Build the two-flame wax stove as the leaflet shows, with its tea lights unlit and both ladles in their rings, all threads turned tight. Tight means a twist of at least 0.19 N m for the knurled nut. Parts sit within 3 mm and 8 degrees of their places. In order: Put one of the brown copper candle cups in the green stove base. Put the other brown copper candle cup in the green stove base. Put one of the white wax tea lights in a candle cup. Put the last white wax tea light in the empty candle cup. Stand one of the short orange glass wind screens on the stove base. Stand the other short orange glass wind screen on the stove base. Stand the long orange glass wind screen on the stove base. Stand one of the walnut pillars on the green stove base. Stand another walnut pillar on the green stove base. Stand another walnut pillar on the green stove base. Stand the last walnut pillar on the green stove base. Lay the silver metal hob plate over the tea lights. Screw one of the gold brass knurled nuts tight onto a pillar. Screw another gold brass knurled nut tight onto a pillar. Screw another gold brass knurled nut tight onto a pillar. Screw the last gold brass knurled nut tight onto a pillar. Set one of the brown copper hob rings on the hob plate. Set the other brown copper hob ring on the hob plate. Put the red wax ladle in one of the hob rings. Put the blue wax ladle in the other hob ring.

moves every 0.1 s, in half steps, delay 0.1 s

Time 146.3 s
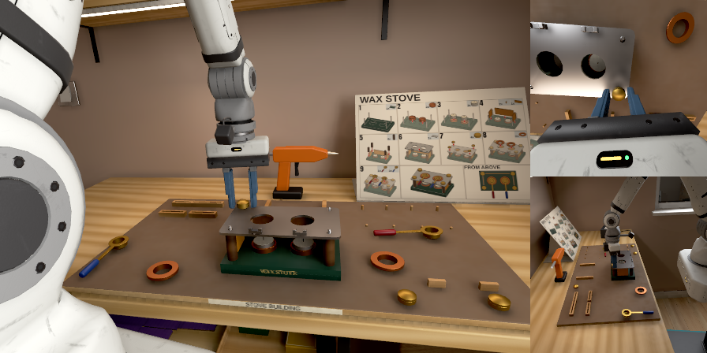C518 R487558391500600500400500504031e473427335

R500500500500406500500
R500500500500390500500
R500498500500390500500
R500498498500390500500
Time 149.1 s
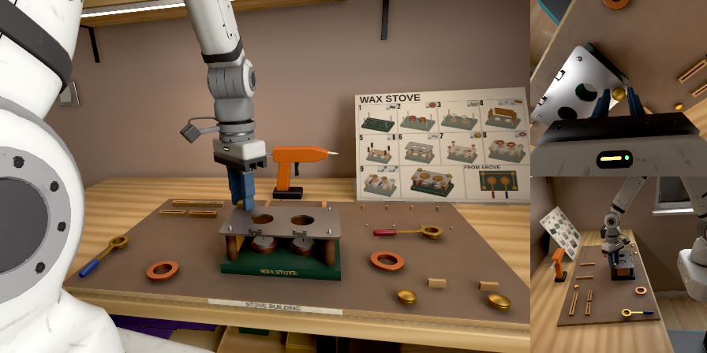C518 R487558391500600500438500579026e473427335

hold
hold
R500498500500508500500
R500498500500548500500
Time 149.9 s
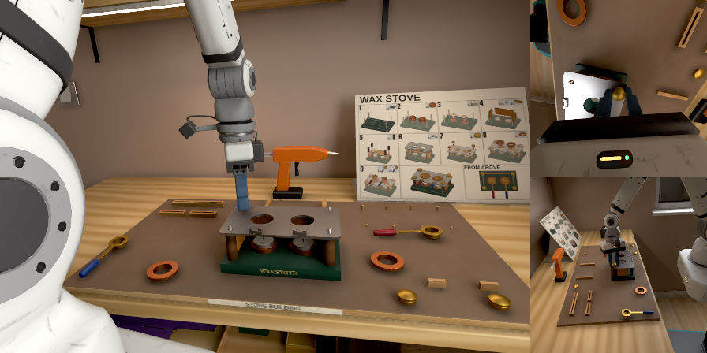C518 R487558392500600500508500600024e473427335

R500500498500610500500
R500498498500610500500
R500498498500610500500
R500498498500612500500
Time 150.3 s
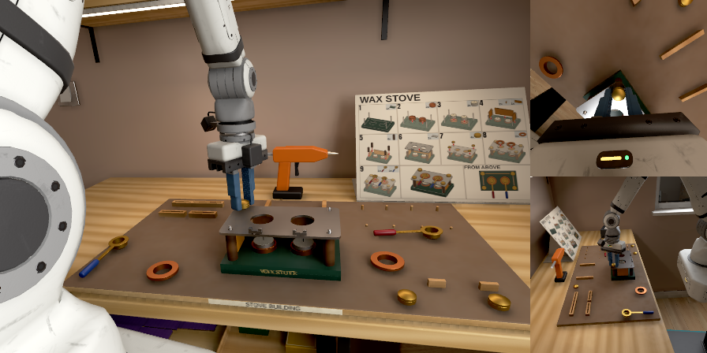C518 R487559392499600500579501561024e473427335

R500498498500612500500
R500500498500610498500
R500500498500610498500
R500498498500610500500
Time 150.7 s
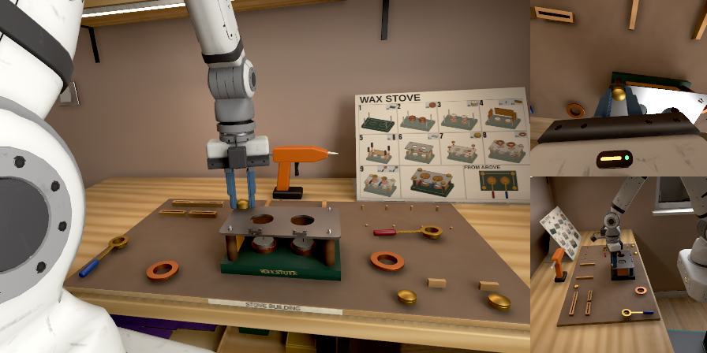C518 R487559392500600500598500482024e473427335

R500498498500610500500
R500498498500610500500
R500498498500610500500
R500498498500610500500
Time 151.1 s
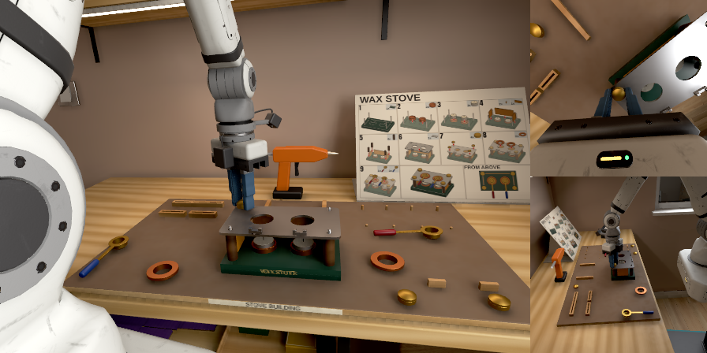C518 R487559392500600500553500415024e473427335

R500500498500610500500
R500498498500610500500
R500498498500612500500
R500498498500612500500
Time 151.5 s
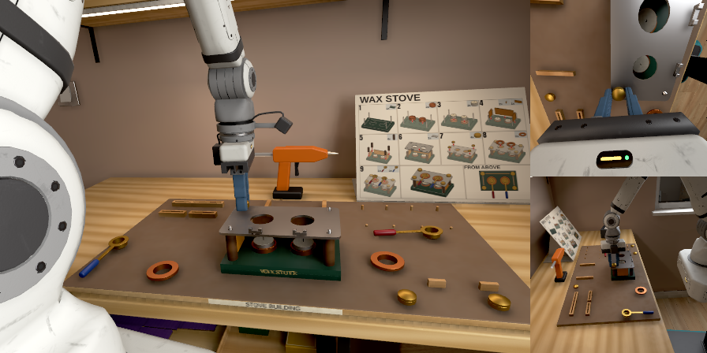C518 R487559392500600500473500404024e473427335

R500498498500610500500
R500498498500610500500
R500500500500610500500
R500498500500610500500
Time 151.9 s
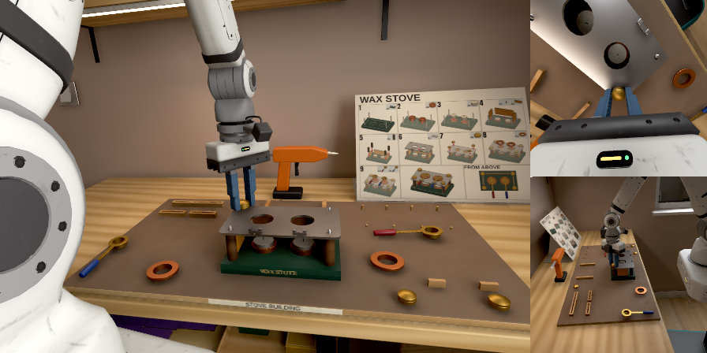C518 R487559391500600500416499446024e473427335

R500498500500604500510
R500498500500564500507
R500498500500522500500
hold
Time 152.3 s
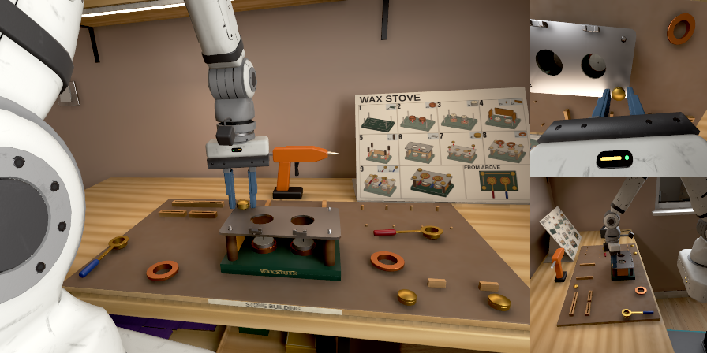C518 R487559391499600500400499503031e473427335

hold
hold
R500500498500450500500
R500500498500402500500
R500500500500384500500
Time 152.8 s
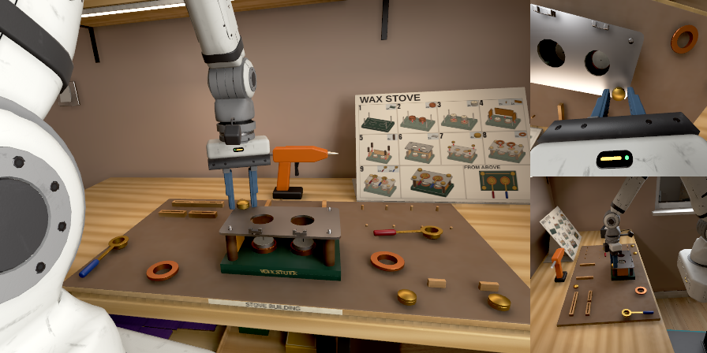C518 R487559391500600500405500468031e473427335

R500500500500382500500
R500500500500382500500
R500500500500382500500
R500500500500382500500
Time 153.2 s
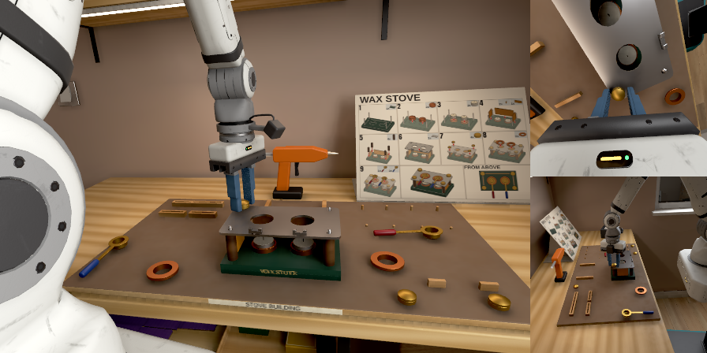C518 R487559391500600500455500411031e473427335

R500500500500382500500
R500498500500382500500
R500498500500382500500
R500500500498382500500
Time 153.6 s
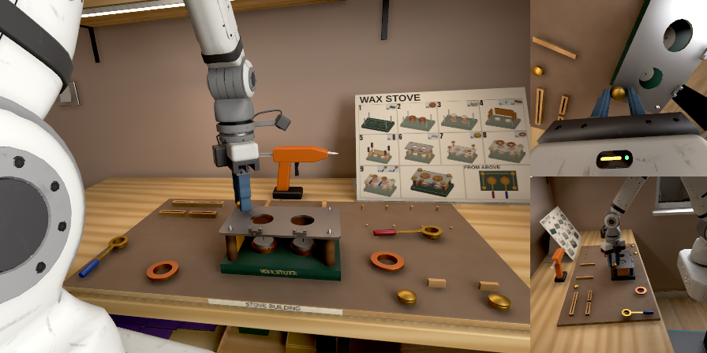C518 R487558391500600500542500409031e473427335

R500500500498384500500
R500500500500384500500
R500500498500382500500
R500500498500382500500
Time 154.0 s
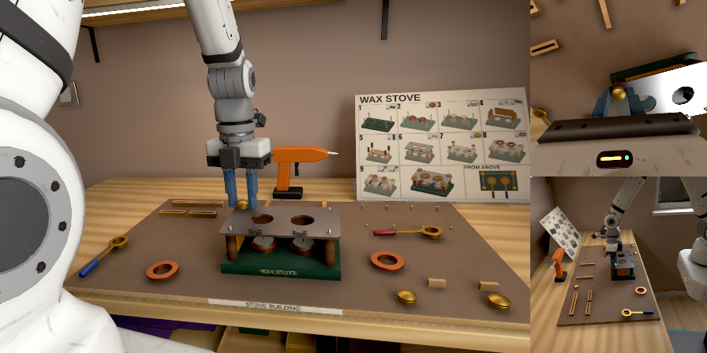C518 R487559391500600500599500485031e473427335

R500500500500382500500
R500498500500382500500
R500498500500382500500
R500500500500382500500
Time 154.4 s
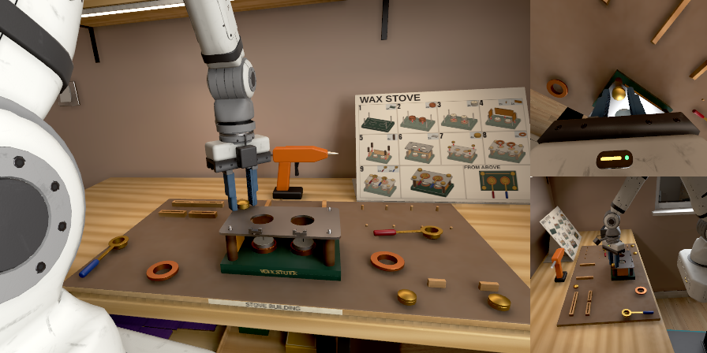C518 R487558391500600500581500559031e473427335

R500500500500382500500
R500500500500382500500
R500500500500382500500
R500500500500382500500
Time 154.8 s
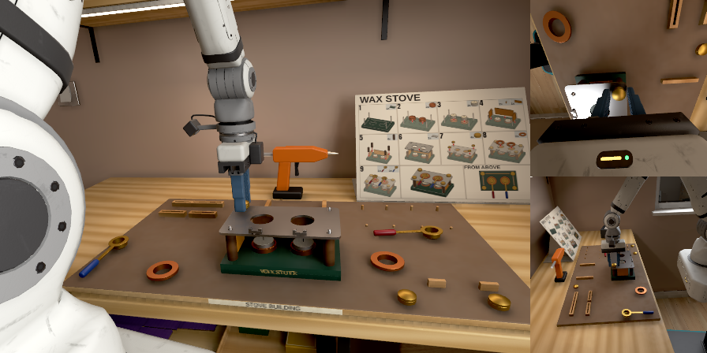C518 R487559391500600500494500600031e473427335

R500500500500382500500
R500498500500382500500
R500498500500390500469
R500500500500432500500
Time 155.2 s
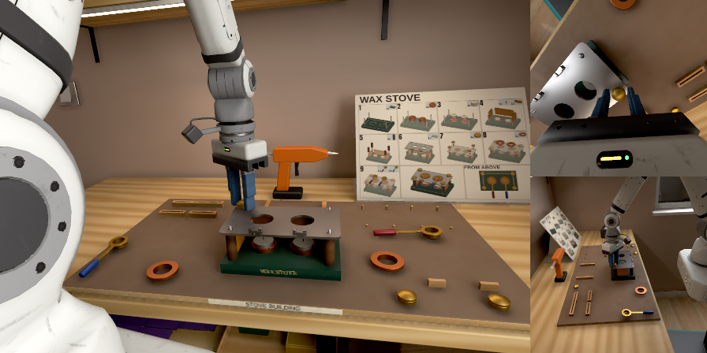C518 R487558391500600500420500560031e473427335

R500500500500476500500
hold
R500500500500508500500
R500500500500550500500
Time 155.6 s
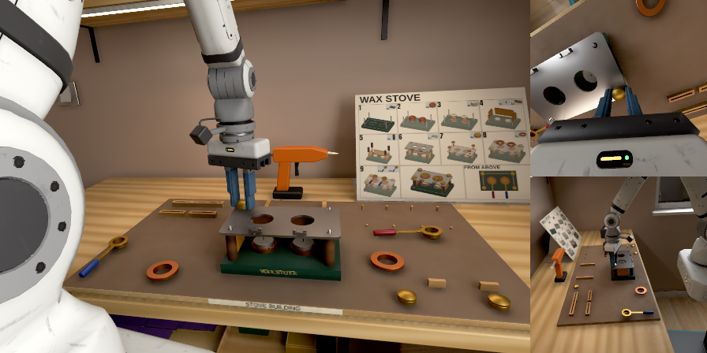C518 R487559391500600500415500552024e473427335

R500500500500594500500
R500500500500614500500
R500500500500618500500
R500500500500618500500
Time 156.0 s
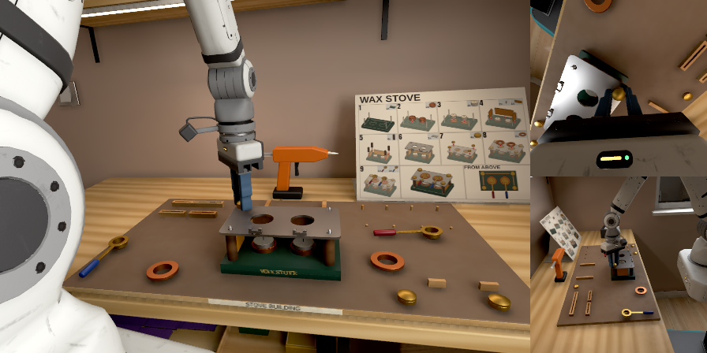C518 R487559392500600500477500597024e473427335

R500500498500618500500
R500500498500618500500
R500500498500618500500
R500500498500618500500
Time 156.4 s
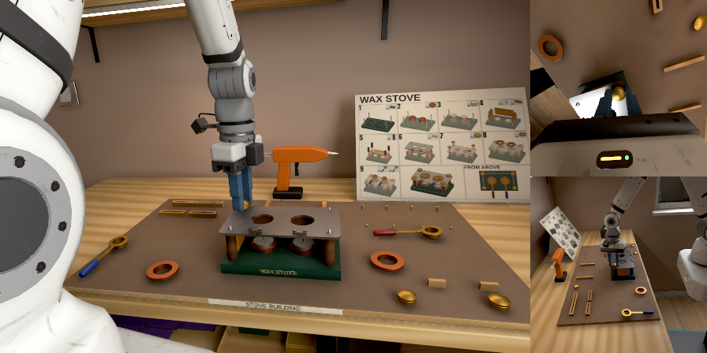C518 R487559392499600500552500585024e473427335

R500500498500618500500
R500500498500618500500
R500500498500618500500
R500500498500618500500
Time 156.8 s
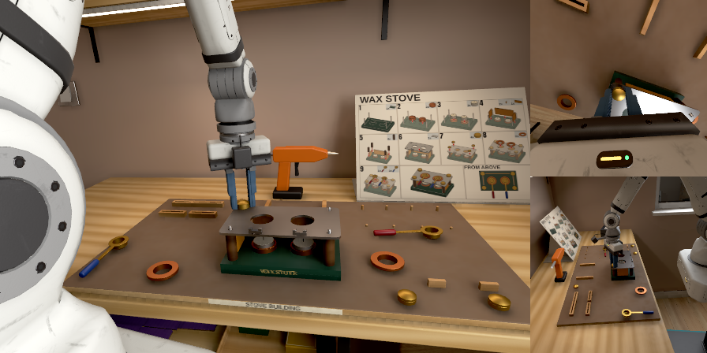C518 R487559392499600500600501502024e473427335

R500500498498618500500
R500500498498618500500
R500500498500618500500
R500500498500618500500
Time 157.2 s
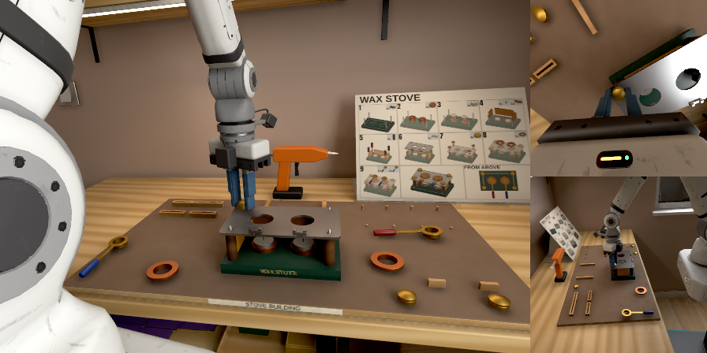C518 R487559392499600500565500424024e473427335

R500500498500618500500
R500500498498618500500
R500500498498618500500
R500500498500618500500
